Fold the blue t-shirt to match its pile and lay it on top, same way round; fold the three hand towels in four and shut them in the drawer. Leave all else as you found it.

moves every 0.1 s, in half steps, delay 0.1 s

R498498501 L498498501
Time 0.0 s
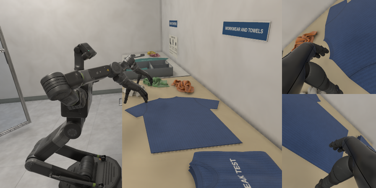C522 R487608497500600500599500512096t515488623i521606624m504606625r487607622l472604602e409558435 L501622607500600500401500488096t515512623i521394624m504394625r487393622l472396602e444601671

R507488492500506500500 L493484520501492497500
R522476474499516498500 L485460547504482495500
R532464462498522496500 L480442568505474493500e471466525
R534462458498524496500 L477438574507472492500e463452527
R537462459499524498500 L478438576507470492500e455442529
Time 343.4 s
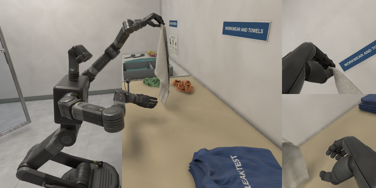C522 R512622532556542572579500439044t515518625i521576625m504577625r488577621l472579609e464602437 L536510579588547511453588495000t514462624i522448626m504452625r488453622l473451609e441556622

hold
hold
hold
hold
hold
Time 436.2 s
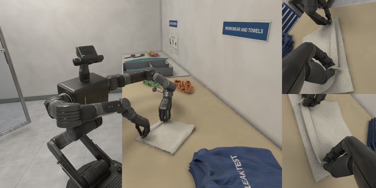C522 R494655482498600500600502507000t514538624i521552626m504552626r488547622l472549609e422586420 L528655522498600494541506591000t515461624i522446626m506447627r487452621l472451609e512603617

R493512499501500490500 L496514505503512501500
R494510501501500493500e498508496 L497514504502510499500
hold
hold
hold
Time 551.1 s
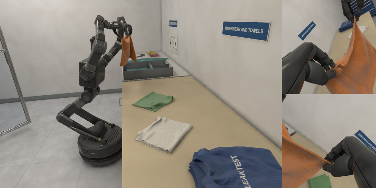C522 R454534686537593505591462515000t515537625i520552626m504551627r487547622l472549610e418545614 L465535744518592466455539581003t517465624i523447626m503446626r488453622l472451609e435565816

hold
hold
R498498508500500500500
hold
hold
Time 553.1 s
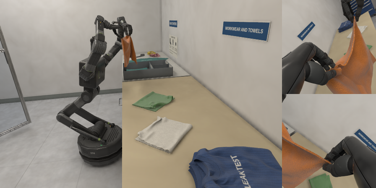C522 R455534685537593506592463515000t515537625i520552626m504551627r487547622l472549610e419545614 L466535743518592466455538581003t517465624i523447626m503446626r488453622l472451609e434566816

hold
hold
hold
hold
hold
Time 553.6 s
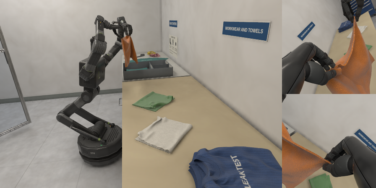C522 R455534685537593506592463515000t515537625i520552626m504551627r487547622l472549610e419545614 L466535743518592466455538581003t517465624i523447626m503446626r488453622l472451609e434566816

hold
hold
hold
hold
hold
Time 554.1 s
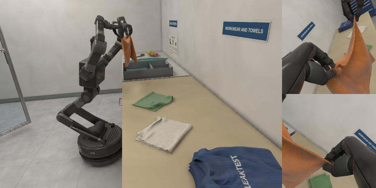C522 R455534685537593506592463515000t515537625i520552626m504551627r487547622l472549610e419545614 L466535743518592466455538581003t517465624i523447626m503446626r488453622l472451609e434566816

hold
hold
hold
hold
hold
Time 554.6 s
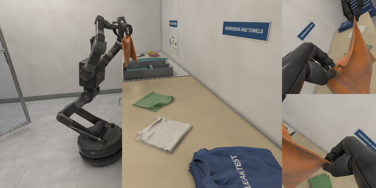C522 R455534685537593506592463515000t515537625i520552626m504551628r487547622l472549610e419545614 L466535743518592466455538581003t517465624i523447626m503446626r488453622l472451609e434566816

hold
hold
hold
hold
hold
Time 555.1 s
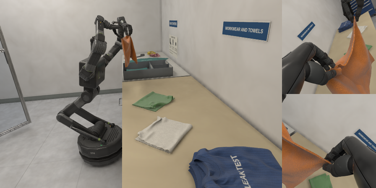C522 R455534685537593506592463515000t515537625i520552626m504551628r487547622l472549610e419545614 L466535743518592466455538581003t517465624i523447626m503446626r488453622l472451609e434566816

hold
hold
hold
hold
hold
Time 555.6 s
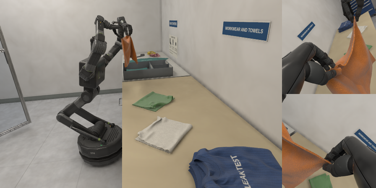C522 R455534685537593506592463515000t515537625i520552626m504551628r487547622l472549610e419545614 L466535743518592466455538581003t517465624i523447626m503446626r488453622l472451609e434566816

hold
hold
hold
R512506498499502498500 L522504495499500498500
R529514498501504497500 L547512490496500497500
R540520498501504497500 L563520486
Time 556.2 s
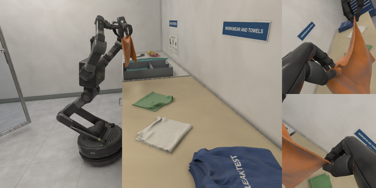C522 R457535685538593505591462514000t515537625i520552626m504551628r487547622l472549610e420546614 L469536742519592466456539581003t517465624i523447626m503446626r488453622l472451609e436567816

R540520498501504497500 L563520486496500497500
R538520498501504497500 L563518486496500497500
R535520497501504497500 L559516486496500497500e516510491
R535518497501504497500 L559516486496500497500
R535518497501504497500 L559514486495500496500
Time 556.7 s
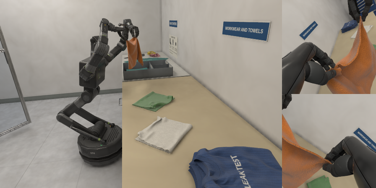C522 R467541685539592505591460510000t515537625i520552626m504551628r487547622l472549610e424550614 L485541739520591463456542579003t517465624i523447626m503446626r488453622l472451609e441570813

R536518499501504497500 L561516487
R538520499500504496500 L560518488496498497500
R536520499500504496500 L560518488495498496500
R534522500501504497500e511510499 L560518488495500496500
R528532501501506497500 L554530486495502496500
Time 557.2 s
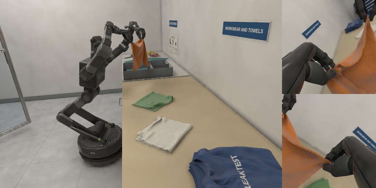C522 R478546685542591503590458507000t515537625i520552626m504551628r487547622l472549610e428553614 L502546736522589460457546577003t517465624i523447626m503446626r488453622l472451609e447573809

R521544505502508499500 L550546486495502496500
R517554507500508500500 L547556490495502496500
R516556509500508500500 L548556492494502497500e514532501
R517556507500508500500 L547554490494504497500e513530499
R515550506500508500500 L543552490494504497500i496515494
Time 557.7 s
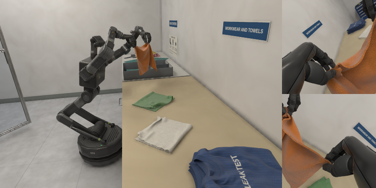C522 R484559687542591501591458501000t515537625i520552626m504551628r487547622l472549610e432558614 L515559734524586455460551576003t518464624i523447626m503446626r488453622l472451609e451582809

R508530502 L525530491
L507510496
L496496497i500516494
hold
hold
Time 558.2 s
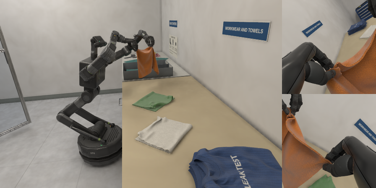C522 R485564688542591499591458499000t515537625i520552626m504551628r487547622l472549610e433559614 L520564733524585453462553576003t517464624i521447626m503446626r488453622l472451609e452584809

R499500498 L499498498t501477492i498516494m501508496
hold
L498496496
L498496496t500476491i497516494m501509496
hold
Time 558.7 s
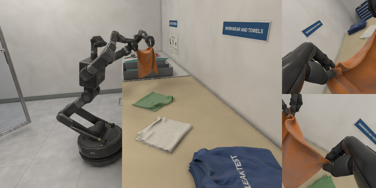C522 R486565688542591499591458499000t515537625i520552626m504551628r487547622l472549610e433559614 L521565733524585453462553576002t517464625i522447626m504446626r488453622l472451609e452584809

hold
hold
hold
hold
hold
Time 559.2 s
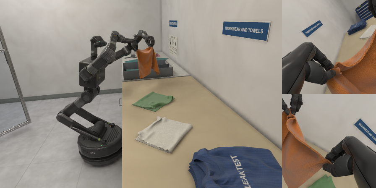C522 R486565688542591499591458499000t515537625i520552626m504551628r487547622l472549610e433559614 L521565733524585453462553576002t516465625i518447626m504447626r488453622l472451609e452584809

hold
hold
hold
hold
hold
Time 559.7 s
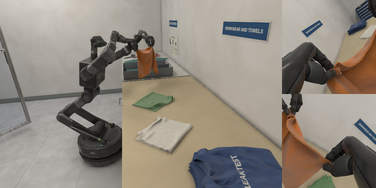C522 R486565688542591499591458499000t515537625i520552626m504551628r487547622l472549610e433559614 L521565733524585453462553576002t516465625i518447626m504447626r488453622l472451609e452584809

hold
hold
hold
hold
hold
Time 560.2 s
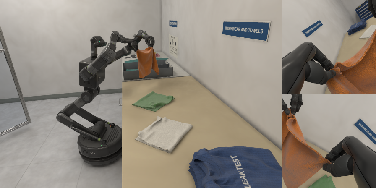C522 R486565688542591499591458499000t515537625i520552626m504551628r487547622l472549610e433559614 L521565733524585453462553576002t516465625i518447626m504447626r488453622l472451609e452584809

hold
hold
hold
hold
hold
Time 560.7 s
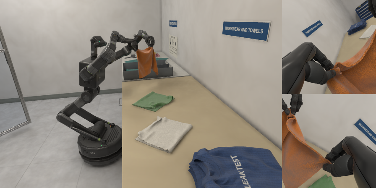C522 R486565688542591499591458499000t515537625i520552626m504551628r487547622l472549610e433559614 L521565733524585453462553576002t516465625i518447626m504447626r488453622l472451609e452584809

hold
hold
hold
hold
hold
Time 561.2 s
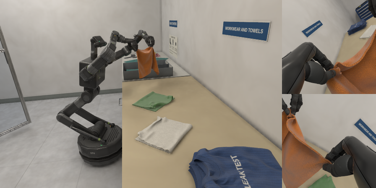C522 R486565688542591499591458499000t515537625i520552626m504551627r487547622l472549610e433559614 L521565733524585453462553576002t516465625i518447626m504447626r488453622l472451609e452584809

hold
hold
hold
hold
hold
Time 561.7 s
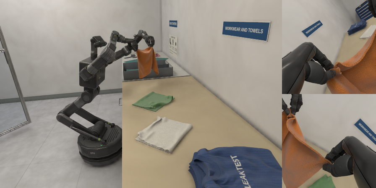C522 R486565688542591499591458499000t515537625i520552626m504551627r487547622l472549610e433559614 L521565733524585453462553576002t516465625i518447626m504447626r488453622l472451609e452584809

hold
hold
hold
R508520493500502500500 L508520493
R518544490501502502500 L518544490500498500500
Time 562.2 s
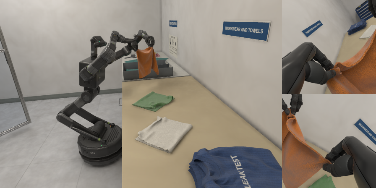C522 R486565688542591499591458499000t515537625i520552626m504551627r487547622l472549610e434560614 L521565733524585453462553576002t516465625i518447626m504447626r488453622l472451609e453585809

R526558488502502504500e514530488 L526560488
R526556488502502504500e511528487 L524556489500498500500
R524556489499502503500e510526490 L521556488502498499500
R521556488499502503500 L521556488
R522556490 L524554489499498498500
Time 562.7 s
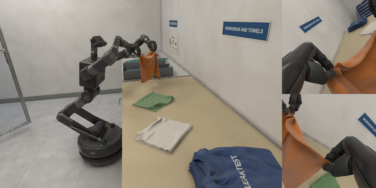C522 R492578686540592499592460497000t515537625i520552626m504551627r487547622l472549610e436566611 L527578730524585453460553575002t516465625i518447626m504447626r488453622l472451609e454591809

R524556489501502502500 L524554489499498498500
R524558489499502503500 L522556490500496500500
R526554488500502504500 L523556488e506520494
R533552484 L532552483499496498500
R543548479502498504500 L540546481496494497500
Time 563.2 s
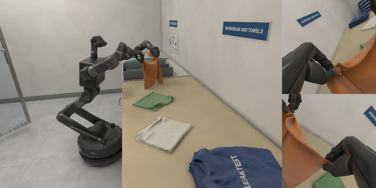C522 R499594683537593498593463496000t515536625i520552626m504551627r487547622l472549610e440576609 L534595728525585454459553574002t515465625i518447626m504447626r488453622l472451609e456598808

R548548476500496504500 L546548479496492497500
R548546476501496506500e504528491 L548548479495490496500
R547544477500496504500 L545546478495490496500
R545544478500496504500 L545546478495492496500
R548548479500496504500 L545546478496492497500
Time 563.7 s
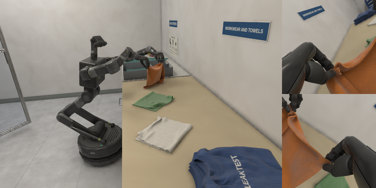C522 R512607678533594499594467498000t515536625i520552626m504551627r487547622l472549610e441584606 L546607723531582453455557569002t515464625i518447626m504447627r488453622l472451609e460605801

R549546478501496506500 L547546477496492497500
R549546478500496504500 L546546479497490495500
R548544479500496504500 L545546478497490495500
R546546479500496504500 L546546479495490496500e519522455
R543542479500496504500 L541542480496492497500
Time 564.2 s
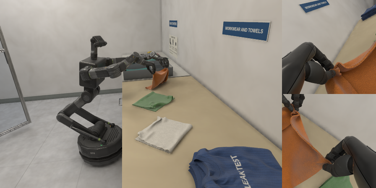C522 R524619673528596500596472502000t515536625i520552626m504551627r487547622l472549610e443592606 L559620717537580453452560564002t515464625i518447626m504447627r488453622l472451609e465612791

R526528486 L526526488
L508506493499498498500
R497496499
L496496500
hold
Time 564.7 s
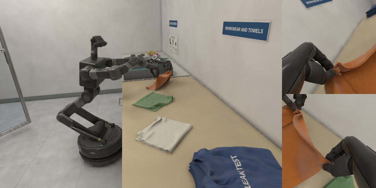C522 R529624670526597501596474503000t515536625i520552626m504551627r487547622l472549610e444594607 L564624715539579452451561561002t515464625i518447626m504447627r488453622l472451609e466613788

hold
hold
R499498503
R499498503
hold
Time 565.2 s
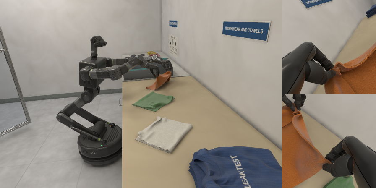C522 R530624671526597501596474503000t515536625i520552626m504551627r487547622l472549610e444594607 L564625715539579452450561561002t515464625i518447626m504447627r488453622l472451609e466613788

hold
L497492499
L497488499t502487495i503507498m500500498r499492501l498492502
L497486499t500507499i502488500m500490498r499480502l497480502
L497486499t500521500i502476500m500477500r499469501l499473501
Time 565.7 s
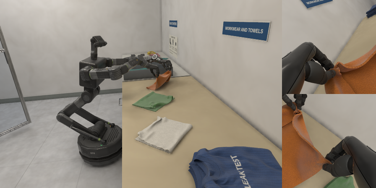C522 R530625671526597501596474503000t515536625i520552626m504550627r487547622l472549610e444594607 L564623715539579452450561561006t516465624i520445627m504443626r487445623l470443611e467613788

L497486499t499523500i500476499m500480499r500479499l502476499
L497488499i501482499m500485500r501490498
L496488497t500506500m500492499r501494499l502493498
L496486497m500496500
L496486500
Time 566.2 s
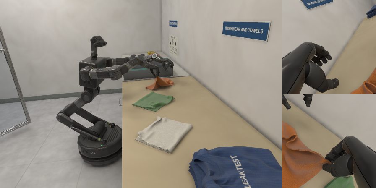C522 R530625671526597501596474503000t515536625i520552626m504550627r487547622l472549610e444594607 L564621715539579452450561561052t515487625i521420626m504420625r487421622l472418609e467611787

L496488500l500499500
hold
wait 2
L497496499
hold
L496494500
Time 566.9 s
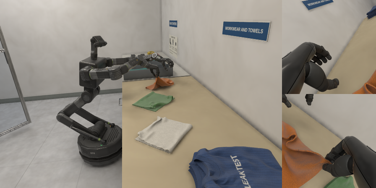C522 R530625671526597501596474503000t515536625i520552626m504550627r487547622l472549610e444594607 L564620715539579452450561561052t515487625i521419626m504420625r487419622l472417609e467611787

hold
hold
hold
R506504494501492502500e498500496 L482488496508498507500
R514508488501484502500 L467480493518494515500
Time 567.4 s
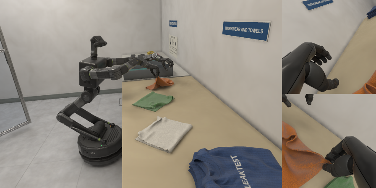C522 R530625671526597501597474505000t515536625i520552626m504550627r487547622l472549610e444594607 L563619715538580454449560562052t515487625i521419626m504420625r487419622l472417609e467609788

R518510483500482500500 L458472491521492518500
R516508484501482497500 L458476489521492518500
R517510486502482499500 L460478490522494520500
R519510485500482500500 L460478490522494520500
R519510485500482500500 L460476490522492520500e499444482
